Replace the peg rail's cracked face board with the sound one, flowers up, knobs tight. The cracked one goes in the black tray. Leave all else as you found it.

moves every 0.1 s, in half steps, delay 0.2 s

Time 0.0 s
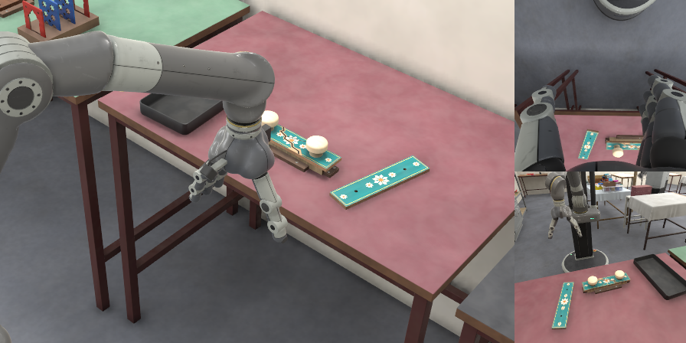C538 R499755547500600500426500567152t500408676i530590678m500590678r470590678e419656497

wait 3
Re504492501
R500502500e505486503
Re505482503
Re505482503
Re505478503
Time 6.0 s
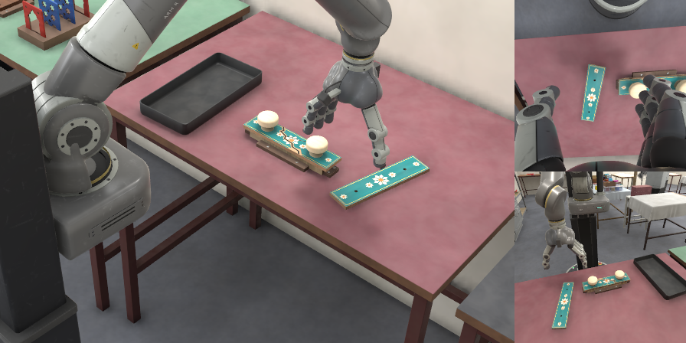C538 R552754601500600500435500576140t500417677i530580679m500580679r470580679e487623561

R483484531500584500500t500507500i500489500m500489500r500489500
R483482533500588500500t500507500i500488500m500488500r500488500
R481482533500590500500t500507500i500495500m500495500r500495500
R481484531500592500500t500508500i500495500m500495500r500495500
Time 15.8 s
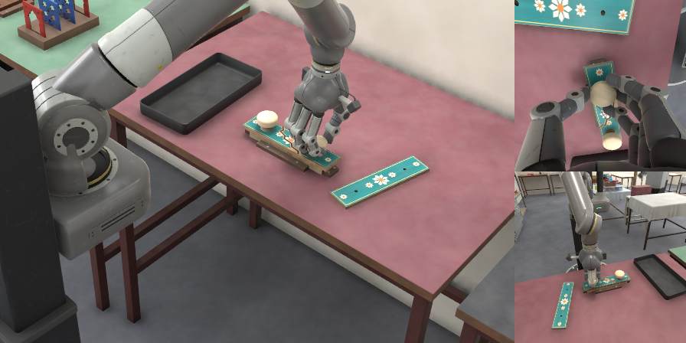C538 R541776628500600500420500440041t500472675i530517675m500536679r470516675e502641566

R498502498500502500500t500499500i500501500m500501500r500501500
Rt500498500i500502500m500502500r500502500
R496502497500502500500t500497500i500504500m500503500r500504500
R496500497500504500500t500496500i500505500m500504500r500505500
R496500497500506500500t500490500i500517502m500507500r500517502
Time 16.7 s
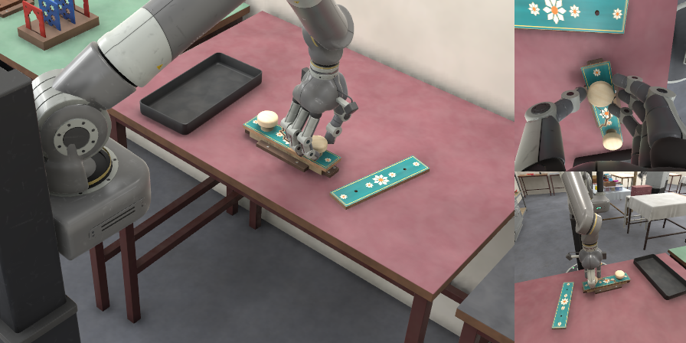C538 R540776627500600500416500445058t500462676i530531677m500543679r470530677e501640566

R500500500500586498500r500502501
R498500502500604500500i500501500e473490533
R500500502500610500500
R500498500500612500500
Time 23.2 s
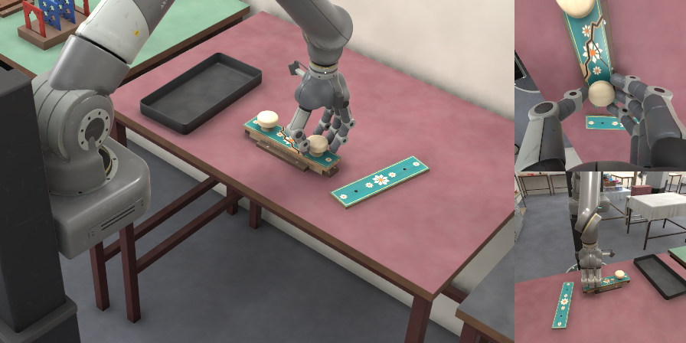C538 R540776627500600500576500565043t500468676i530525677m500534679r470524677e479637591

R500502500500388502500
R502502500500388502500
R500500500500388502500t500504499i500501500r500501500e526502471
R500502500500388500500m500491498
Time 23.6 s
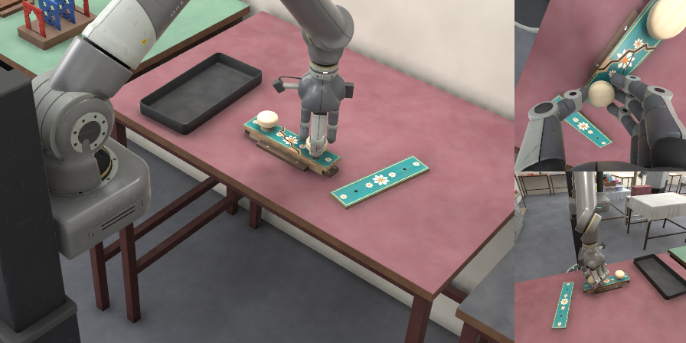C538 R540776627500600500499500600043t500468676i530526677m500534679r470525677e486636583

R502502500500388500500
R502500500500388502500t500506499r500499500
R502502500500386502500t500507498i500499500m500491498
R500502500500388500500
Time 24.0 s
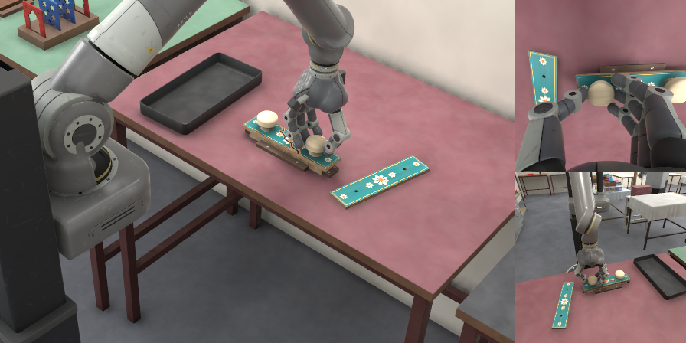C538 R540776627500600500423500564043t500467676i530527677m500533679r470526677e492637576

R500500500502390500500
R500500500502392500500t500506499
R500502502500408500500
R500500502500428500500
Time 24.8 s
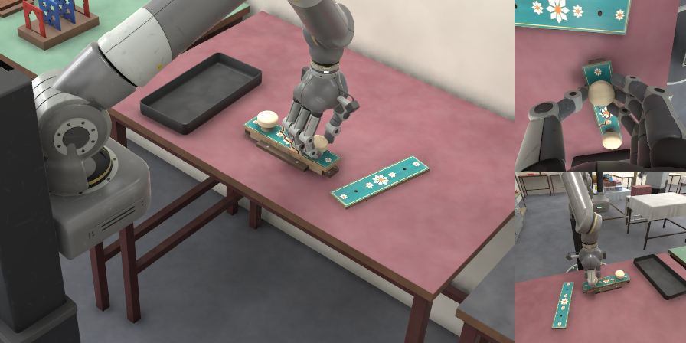C538 R540776628500600500419500441043t500468676i530526677m500534679r470525677e502640565

Rt500504499m500494499
R498500500500502500500t500502500m500497500
R498500498500504500500t500499500m500501500
R498502498500510500500t500498500i500501500m500502500r500502500
R498502498500520500500t500497500i500503500m500503500r500503500
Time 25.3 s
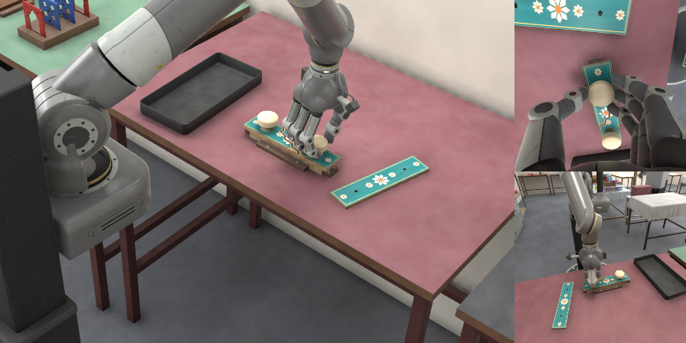C538 R540776628500600500419500442043t500467676i530527677m500534679r470526677e502640565

R498500500500538500500t500496500i500505500m500504500r500505500
R498498500500558500500t500493499i500510500m500505499r500510500e482490519
R500498500500580500500m500502499
R500500502500600500500t500497500r500507501
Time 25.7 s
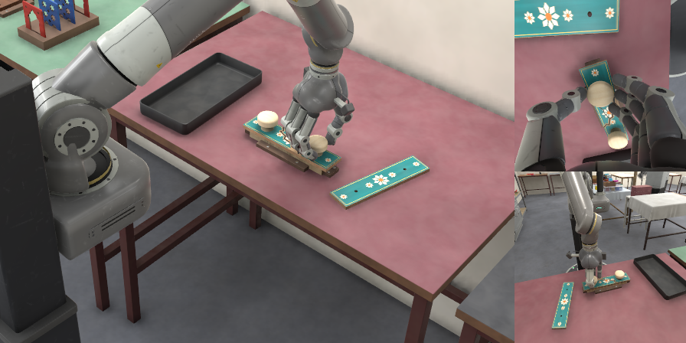C538 R540776627500600500410500456049t500464676i530529678m500537679r470528677e501639566

R500500502500610500500m500499500
R500500500500612500500
R500498500498612500500
R502500500498612500500
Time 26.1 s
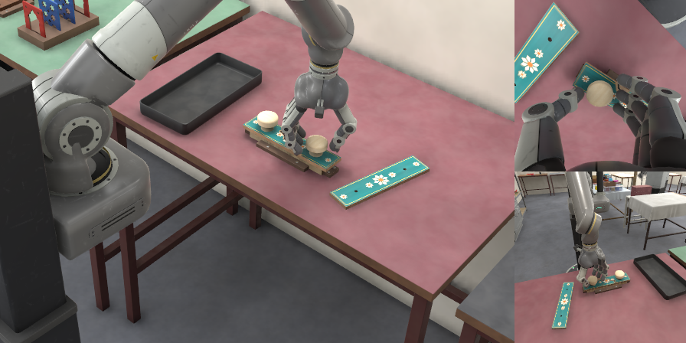C538 R540776628500600500404500527057t500459676i530537678m500539678r470537678e496638572

R502500500500612500500
R500500500500610500500
R500498500500612500500
R500500500500612500500e466500538
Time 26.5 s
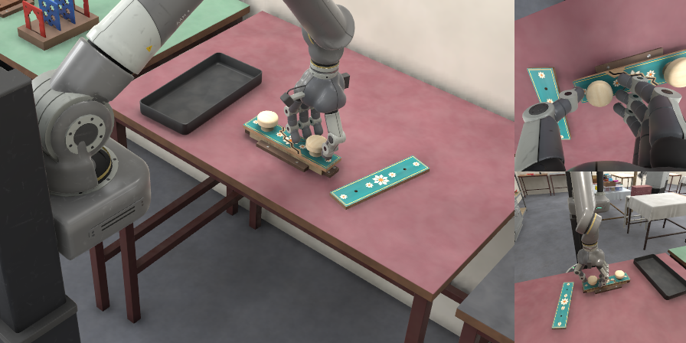C538 R540776628500600500459500591056t500459676i530537678m500538678r470538678e490637579

R500500498498610500500
R500500500498610500500
R500500500500612498500
R500500498500612498500
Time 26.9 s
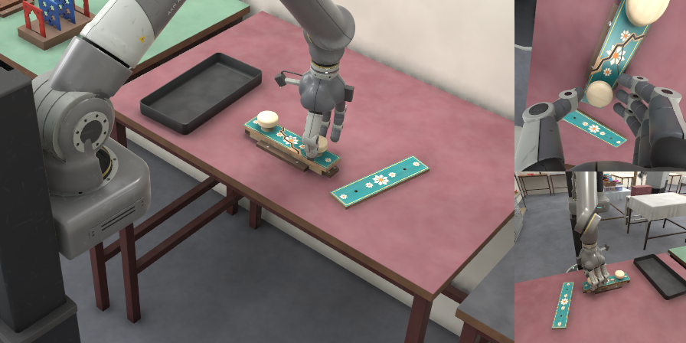C538 R540776627500600500543500590056t500459676i530537678m500538678r470538678e483637587

R500500498500612500500
R500500500500610500500
R500500500500610500500
R498500500500610500500
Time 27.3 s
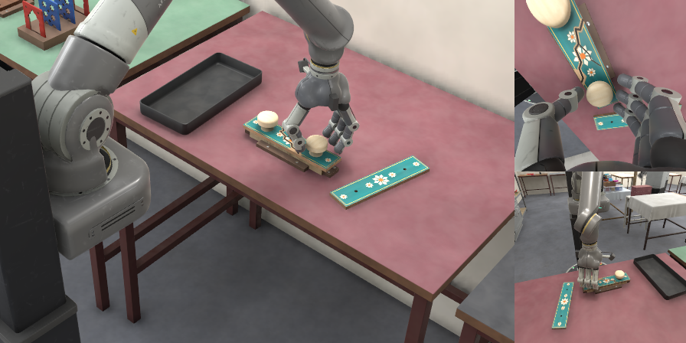C538 R540776627500600500597500525056t500459676i530537678m500538678r470538678e476639594

R498500498500612500500
R500500498500612500500
R500500500498610500500
R500500500498610500500
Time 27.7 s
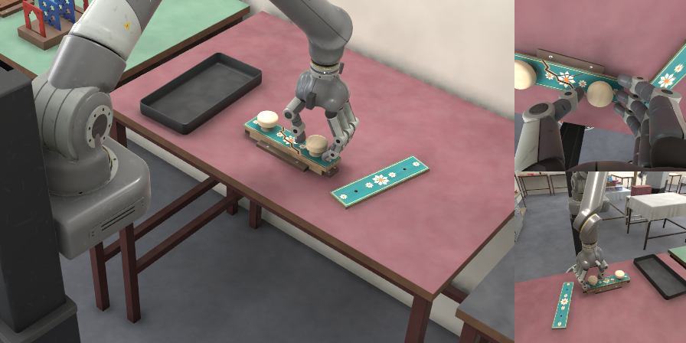C538 R540776627500600500582500443056t500459676i530537678m500538678r470538678e469642602

R498500500500612498500
R498500500500612498500e462536537
R500500500500612500500
R500502502500610500500
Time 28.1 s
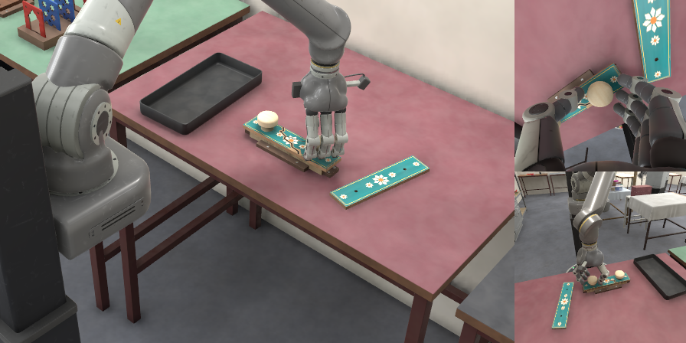C538 R540776627500600500510500400056t500459676i530537678m500538678r470538678e462648609

R500502500500610500500
R500500500500610500500
R500500500500610500500
R500500500500606500500
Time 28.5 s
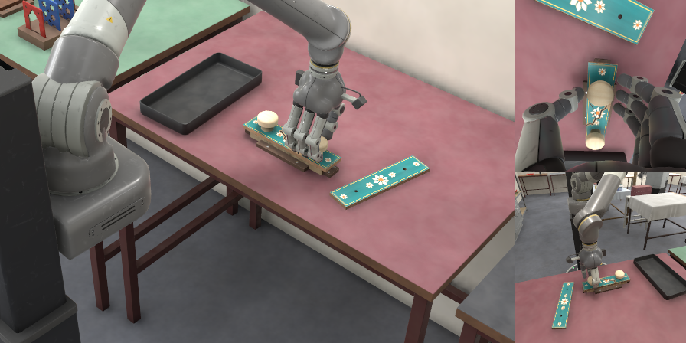C538 R540776627500600500430500428056t500459676i530537678m500538678r470538678e455657616

R500500500500592500500
R500500500500574500500
R500502500500546500500
hold
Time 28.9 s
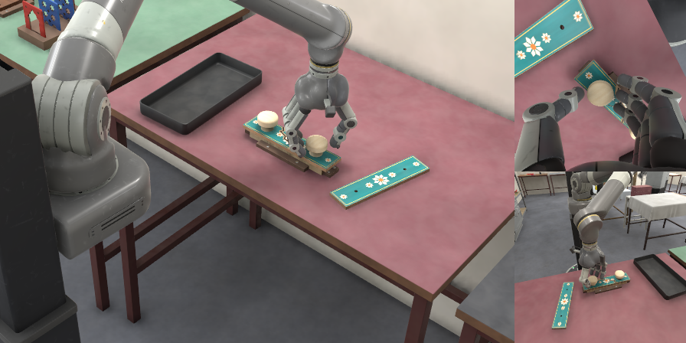C538 R540775627500600500400500500056t500459676i530537678m500538678r470538678e449667621

R500500500500502500500
hold
hold
Rt500502500i500499501m500498500r500498500
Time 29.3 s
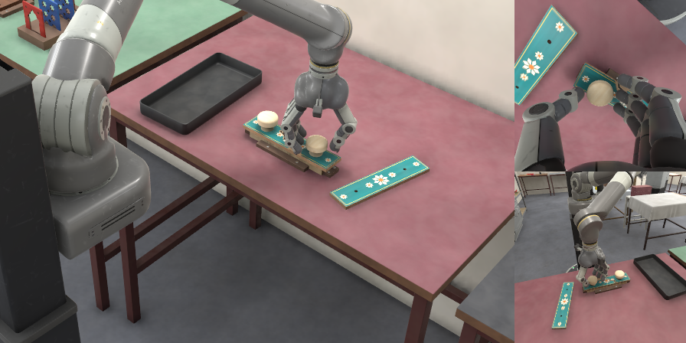C538 R540776628500600500402500521056t500459676i530537678m500538678r470538678e448669622

Rt500505500i500496501m500495500r500494500
R500500498500498500500t500505500
R500500498500496500500t500505500i500495500m500495500r500494500
R500500498500492502500t500505500i500494500m500495500r500495500
R502500498500484500500t500506500m500495500
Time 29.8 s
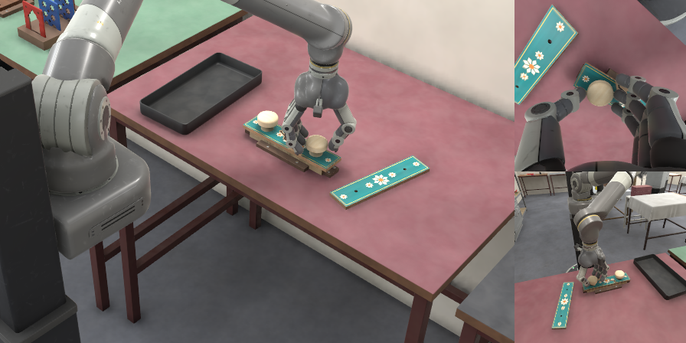C538 R540776627500600500402500519048t500463676i530534679m500534678r470533678e448669622

R502500500500464500500t500505498i500498499m500498499r500498499
R502500500500444500500t500512496i500495498m500493498r500495498e510484492
R502500500500420500500t500519493i500492497m500489497r500491497
R500498502500400500500t500515495i500494498r500493498
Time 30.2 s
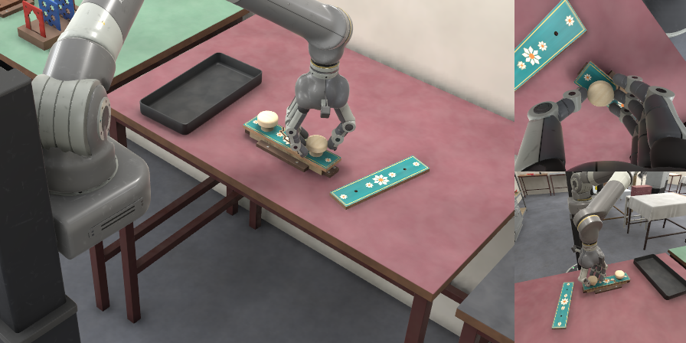C538 R540776627500600500400500498044t500466676i530529678m500534678r470528678e450667621

R498498502500392500500t500514496i500495499m500486497r500495499
R498498502500388500500t500511498m500483497
R498500500500386500500t500509499i500499501m500484497
R498500500500386500500t500508499i500501501m500487498r500501501
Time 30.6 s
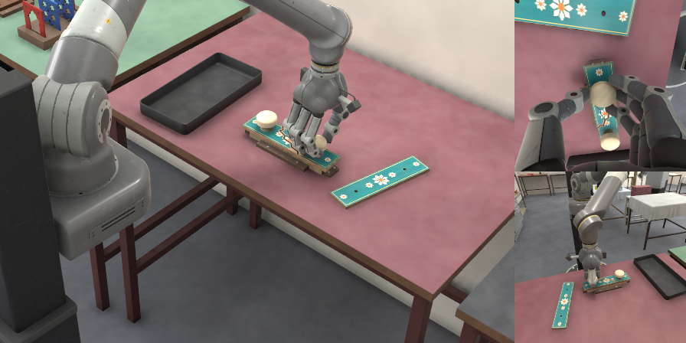C538 R540776628500600500429500430042t500471674i530522676m500536678r470521676e454659617

R498500498500388500500t500506499i500502501m500489498r500502501
R498500498500388500500t500504499i500503501m500491498r500503501
R500500498500388500500t500502499i500504501m500492498r500504501
R500500498500388502500t500501500i500504501m500493499r500504501
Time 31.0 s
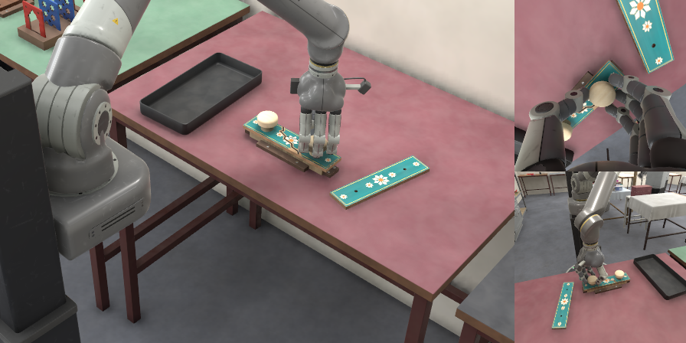C538 R539776628500600500509500400042t500470676i530523677m500535679r470521676e460650611

R498500498500388502500
R498500500502388500500t500504499i500501500m500491498r500501500
R498500500502388500500t500506498i500499499r500499500
R500500500500388502500t500507498m500490498e531482470
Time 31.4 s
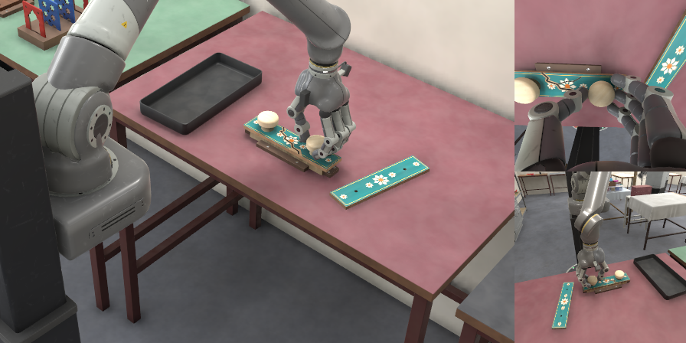C538 R539776627500600499582499443044t500467676i530527678m500534678r470525677e468643603

R500500498500388502500
R500500498500386500500t500507498i500499500r500499500
R500500498500388500500
R500500498500388502500
